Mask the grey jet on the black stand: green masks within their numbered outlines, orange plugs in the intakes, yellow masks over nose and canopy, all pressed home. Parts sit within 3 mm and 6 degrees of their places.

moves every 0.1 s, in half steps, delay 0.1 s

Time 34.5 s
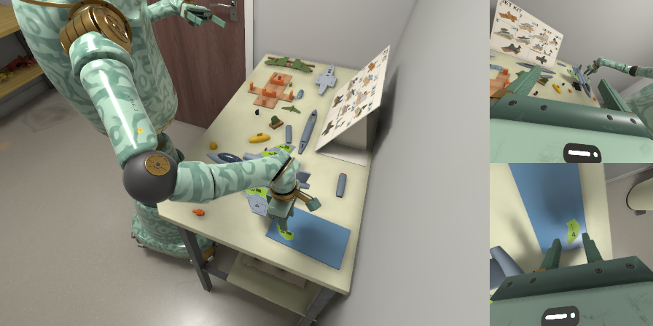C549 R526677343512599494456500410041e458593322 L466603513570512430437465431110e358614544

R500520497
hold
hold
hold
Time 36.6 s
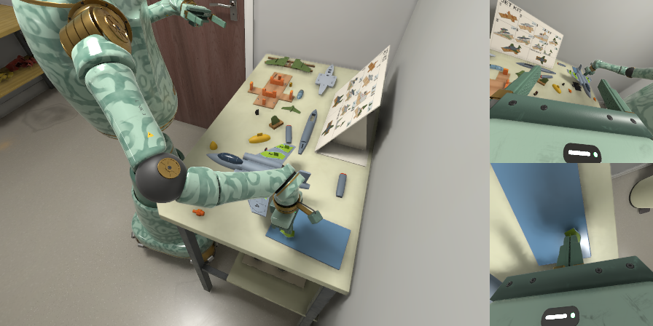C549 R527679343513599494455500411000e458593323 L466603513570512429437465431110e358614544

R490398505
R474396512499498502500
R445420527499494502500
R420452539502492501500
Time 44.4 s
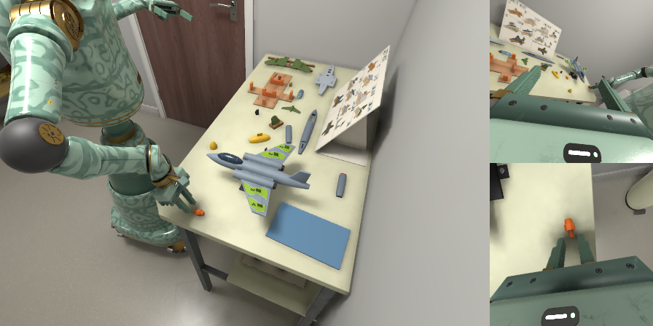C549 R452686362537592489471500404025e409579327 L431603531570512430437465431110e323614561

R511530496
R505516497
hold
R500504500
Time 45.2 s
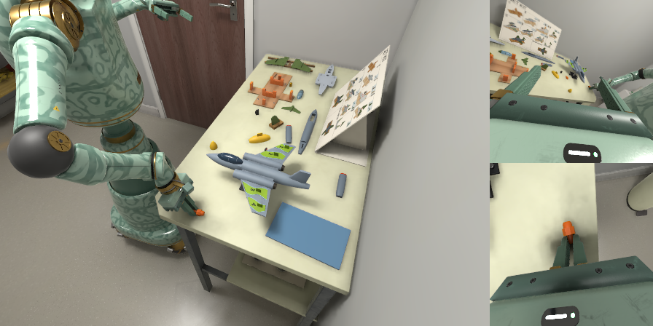C549 R454689362537592489472500404009e409582328 L431603531570512430437465431110e323614561

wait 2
R502482501
R506458508503500500500
R522430527507504498500
R536414547512508495500
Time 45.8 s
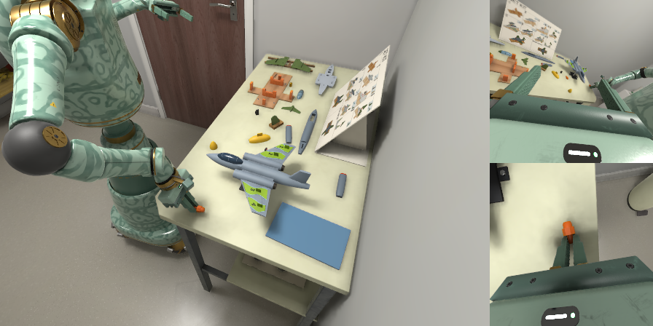C549 R456681364538592491471502404009e410577327 L431603530570512430437465431110e323614561

R552418568516510493500
R565434581519512493500
R569456585519510493500
R566476577515508494500
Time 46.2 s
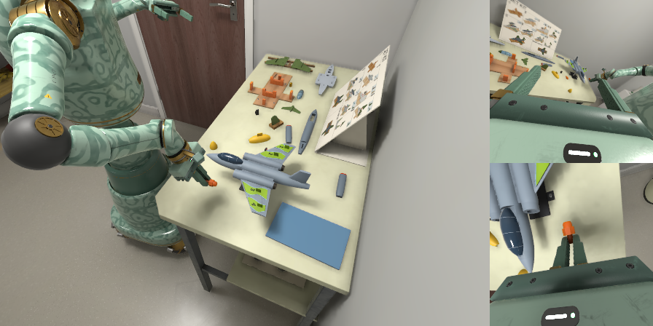C549 R469667381542591499464516408009e413578328 L431603530570512430437465431110e323614561

R548502551508504496500
R529520525504502498500
R512518508
hold
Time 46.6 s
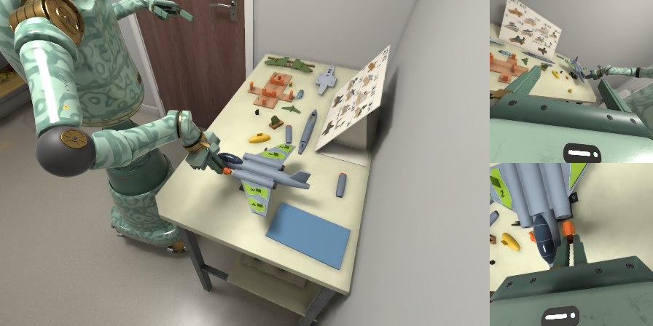C549 R476669388543590502462521410009e416587332 L431603530570512430437465431110e323614561

hold
R500500500
hold
R504502501
R509502502502502501500
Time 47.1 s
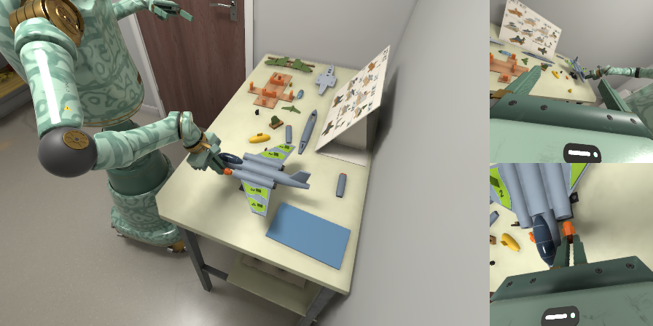C549 R477669388543590502461521410009e416587333 L431603530570512430437465431110e323614561

R509500502
R508498499500500500500
R508498496
R510500495
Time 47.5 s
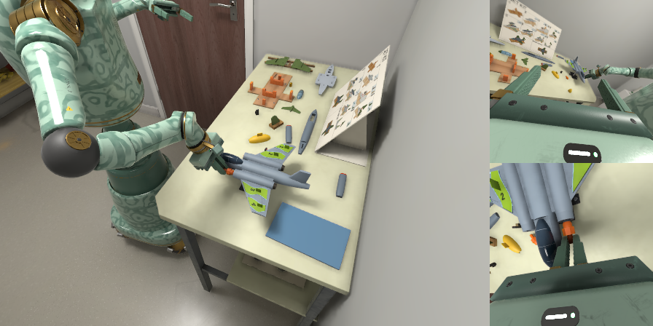C549 R479669388543590502461521410009e417588333 L431603530570512430437465431110e323614561

R510500495
R508500496
R505500497
hold
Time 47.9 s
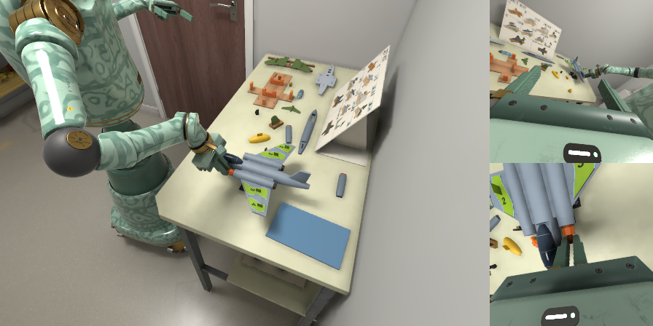C549 R481669387543590503461521410009e418588333 L431603530570512430437465431110e323614561

hold
hold
R505498497
R512498495
R518500491
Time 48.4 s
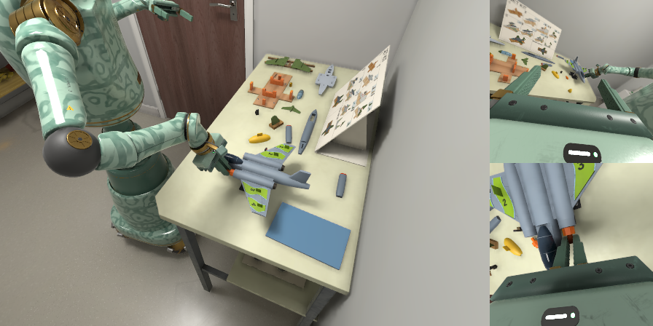C549 R481669387542591503461521410009e418588334 L431603531570512430437465431110e323614561

R523500488
R524500487
hold
hold
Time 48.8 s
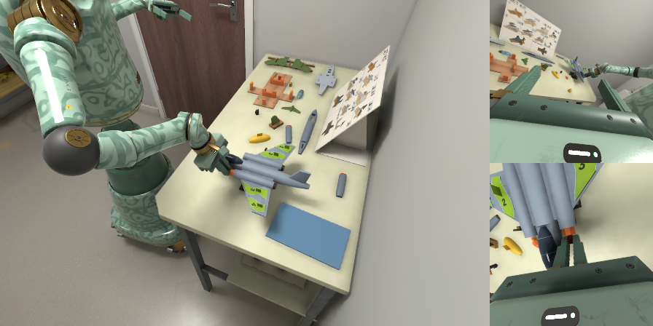C549 R481669387541591504461521410009e418588334 L431603531570512430437465431110e323614561

R512500492
R503500497
R498500499
R497500500
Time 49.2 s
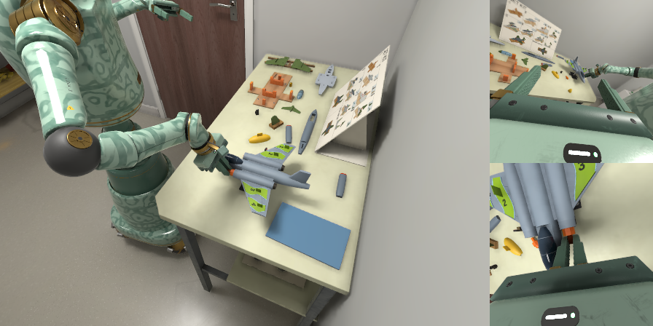C549 R481669387542590503461521410009e418588333 L432603530570512430437465431110e323614561

R497500500
hold
hold
R497500500500500500510
R497500500500500500506
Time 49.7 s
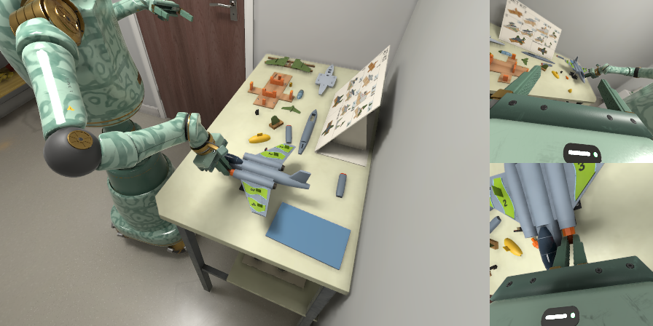C549 R481669387543590503461521410011e418588333 L432603530570512430437465431110e323614561

hold
hold
R496492502
R493484502
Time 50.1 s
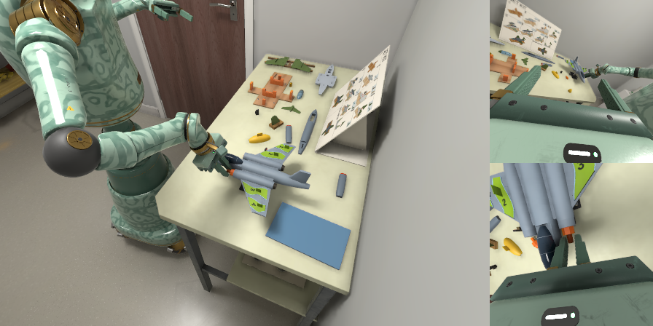C549 R481669387543590502461521410015e418588333 L431603531570512430437465431110e323614561

R493476502
R495472503
R498472506500506500500
R501472508500512503500
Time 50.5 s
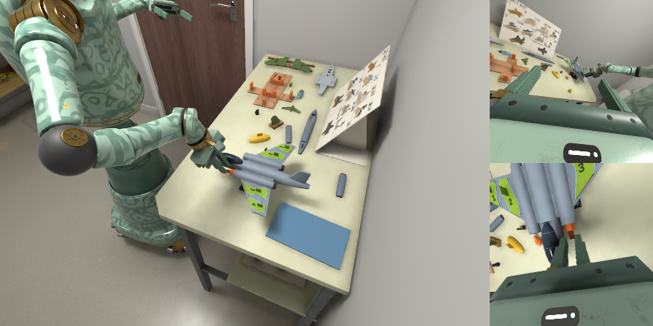C549 R479664388543590502461521410015e417585332 L431603530570512430437465431110e323614561

R505472512502522504521
R510472516502532504500
R515470523503544505500
R519470530505558507500
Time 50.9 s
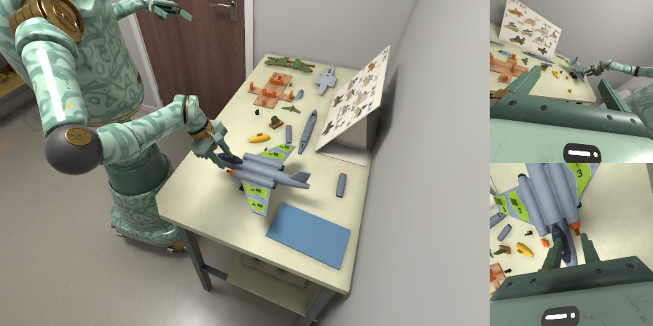C549 R481658391540592495443521420036e422589336 L431603530570512430437465431110e323614561

R523476535506566508500
R524486536508570506500
R523494535509572505500
R521502534510574503500
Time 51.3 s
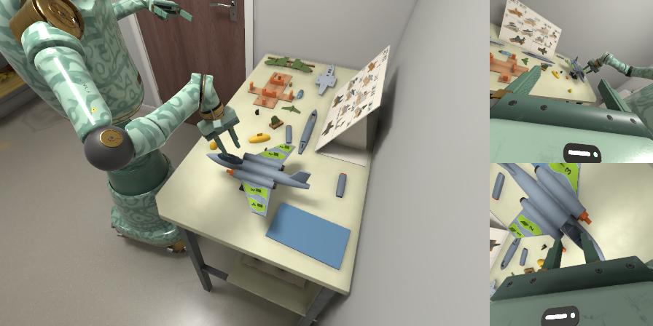C549 R486653399529594483411520459036e432599348 L431603530570512430437465431110e323614561

R520510532510574503500
R518518531512574502500
R518522531511574499500
R518522531510574498500
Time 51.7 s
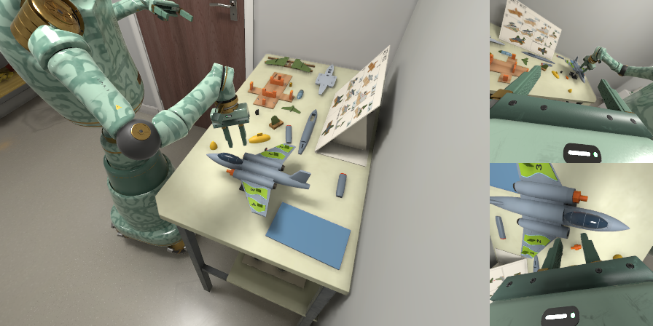C549 R490656406516596478403519514036e440604361 L431603531570512430437465431110e323614561

R517522533511572496500
R517524533511572493500
R518526531509574492500
R520528532509572492500
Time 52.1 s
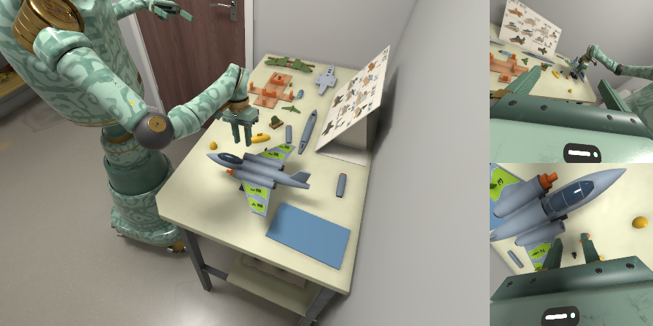C549 R494661413506598479425519564036e444607371 L431603530570512430437465431110e323614561

R520532532508572491500
R523536532506570490500
R521542528505566491500
R517552523503560490500
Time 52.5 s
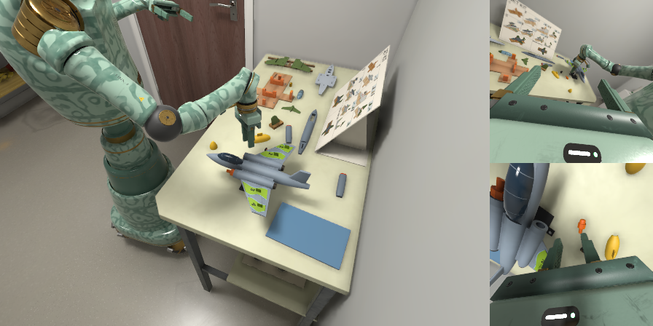C549 R499669420501598482470518594036e446609381 L431603530570512430437465431110e323614561

R512556513502546491500
R506550502501524496500
R503532497
R500514497501500498500
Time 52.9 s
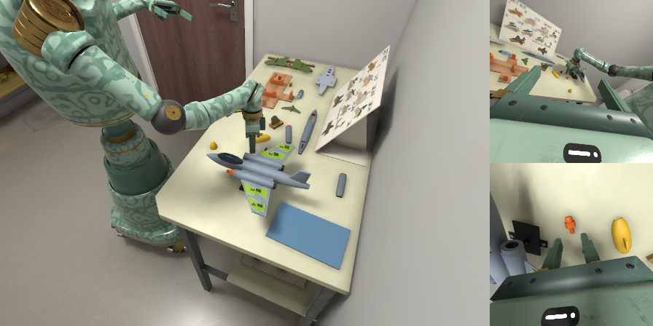C549 R501680422500598482499518598036e446612388 L431603531570512430437465431110e323614561

hold
hold
R500498500
hold
hold
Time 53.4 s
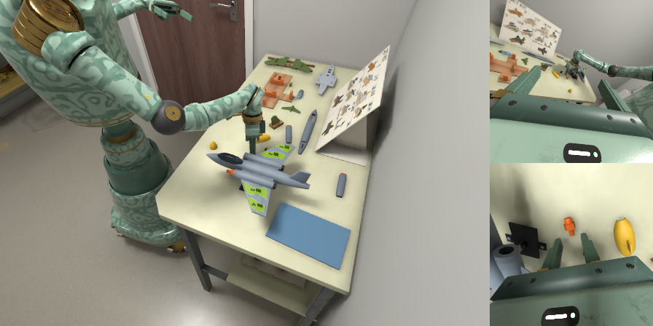C549 R501681422500598483498517598036e445612387 L431603531570512430437465431110e323614561

hold
R500498500
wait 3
R497518497500496500489
R495536496500492500500
R497542495
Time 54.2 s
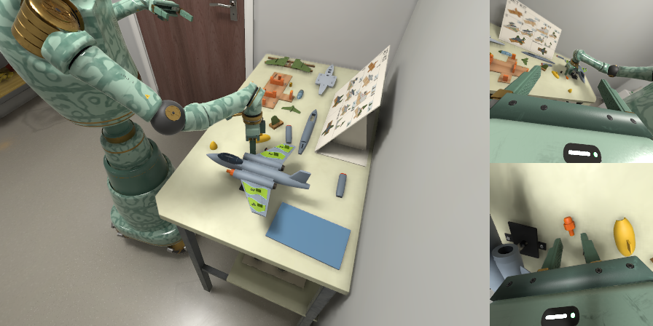C549 R501685422501598483495517598025e445613388 L431603530570512430437465431110e323614561

R500534494
R500520497498498499500
hold
R500504500500500500500
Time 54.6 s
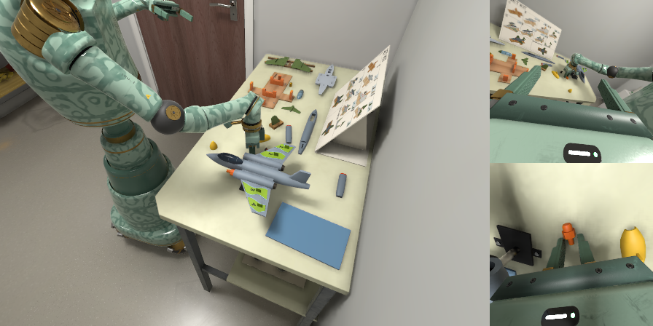C549 R501689421501598482494518598024e444614390 L431603531570512430437465431110e323614561

R498504499500500500476
hold
hold
R500502500
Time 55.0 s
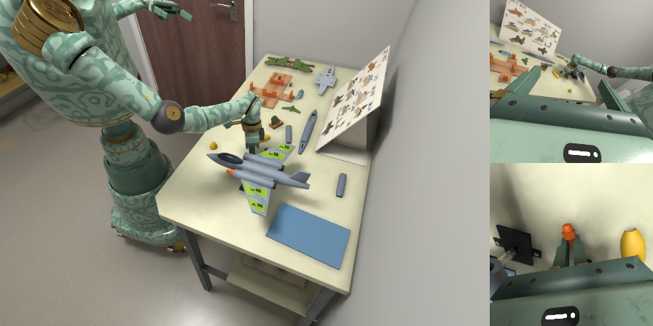C549 R501689421501598482494518598009e444614390 L431603531570512430437465431110e323614561

hold
hold
R497484497
R495464496503496500500
R491458495504472501500
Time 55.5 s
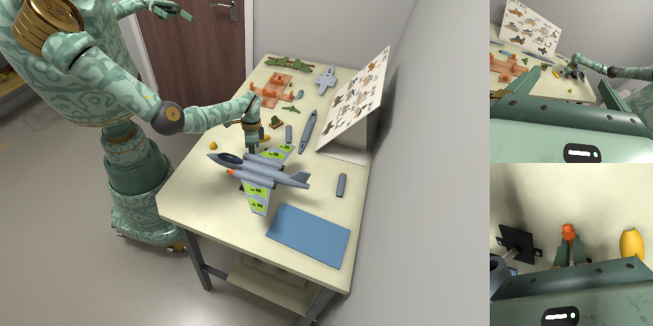C549 R500686421502599483493517598009e444614387 L432603531570512430437465431110e323614561

R487462494506448502500
R485470493507434504500
R487476494509430505500
R488480495508430506500
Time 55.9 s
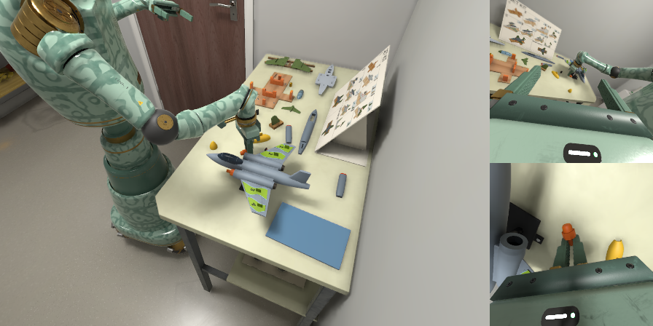C549 R497679420506599492444510582009e442612376 L431603530570512430437465431110e323614561

R487482494506430508500
R484484494506428508500
R484484494506428508500
R485486493505428510500
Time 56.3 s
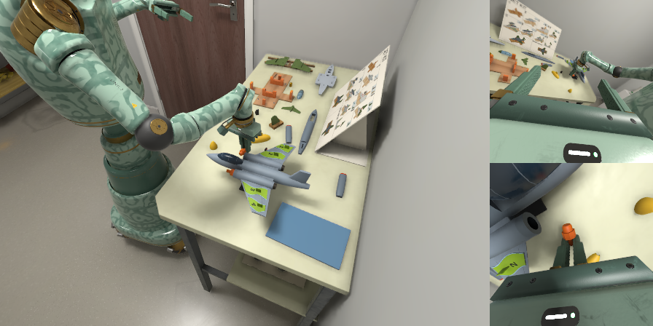C549 R494675418503600499409503541009e440610369 L431603530570512430437465431110e323614561

R487486494504428511500
R488484492501430511500
R487484491499430510500
R485484490497430510500
